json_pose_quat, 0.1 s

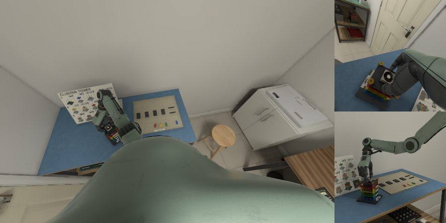R 528 358 162, -11 -8 -99, -56 83 0, 34, tips 20 20 148, 19 93 150, 8 52 90, -13 48 80. Base. Camera 98 -14 941, 52 -11 -85, -20 -98 0
{"arm": {"position": [0.528, 0.358, 0.162], "rotation": [0.067, 0.293, -0.954, 0.022], "gripper": 0.034, "thumb": [0.020, 0.020, 0.148], "index": [0.019, 0.093, 0.150], "middle": [0.008, 0.052, 0.090], "ring": [-0.013, 0.048, 0.080]}, "base": [0.000, 0.000, 0.000]}

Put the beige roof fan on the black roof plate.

{"arm": {"position": [0.528, 0.358, 0.171], "index": [0.020, 0.093, 0.150], "ring": [-0.013, 0.048, 0.079]}}
